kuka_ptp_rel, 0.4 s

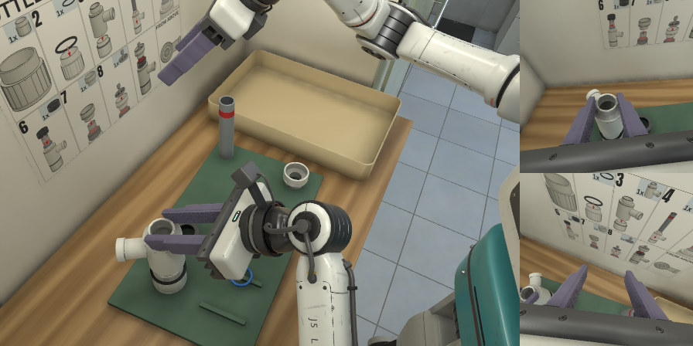R joints 80 39 -46 96 54 -100 -140, 625 -257 323, 64 -1 -77, -2 -100 0, 70. L joints 51 5 -59 103 1 -87 -127, 591 -46 172, 84 -16 -53, -19 -98 0, 40. Torso joints 389. Base. Camera 423 278 711, 7 -65 -75, -98 -18 7

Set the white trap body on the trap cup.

R: PTP_REL {A1 0.04, A2 -0.07, A3 -0.03, A4 -0.03, A5 -0.03, A6 -0.02, A7 0.04}
L: PTP_REL {A1 -1.08, A2 0.65, A3 -0.74, A4 -0.33, A5 -0.82, A6 1.45, A7 0.69}
L: GRIP(29.8)
